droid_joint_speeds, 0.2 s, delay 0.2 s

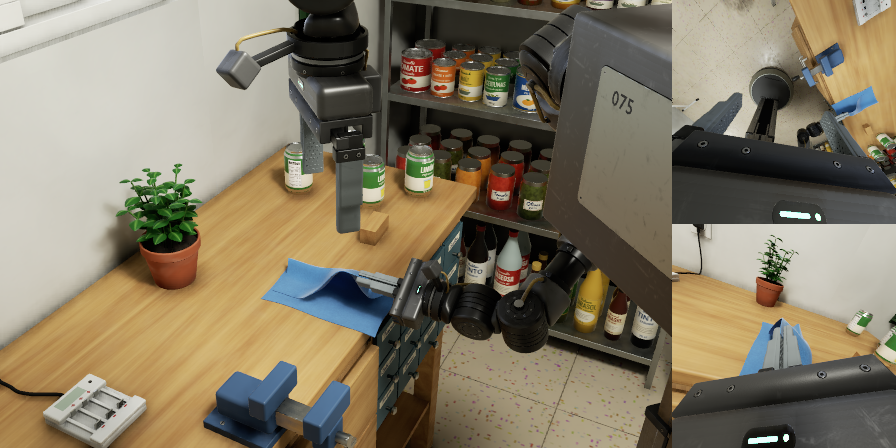R joints -34 14 -18 103 69 8 -9, 272 -469 964, 72 -69 0, -59 -62 52, 2. L joints 151 -13 -131 90 -26 58 -154, 453 -57 1392, 0 0 -100, 0 -100 0, 110. Torso joints 932. Camera 619 530 1723, -24 -82 -52, -96 29 -1

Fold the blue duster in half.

[0.17, -0.19, -0.09, -0.47, 0.10, 0.20, -1.19, 1.00, -0.01, -0.01, 0.00, -0.02, 0.00, 0.01, 0.00, 0.00, 0.001]
